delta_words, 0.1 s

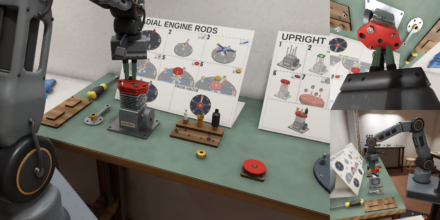R -93 327 815, 1 100 1, -100 1 -9, 9. Base. Camera 488, 1 48 88, 100 -2 0

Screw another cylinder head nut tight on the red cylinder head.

R left 1 down 1 near 1 cw 29 close 3 B500500500
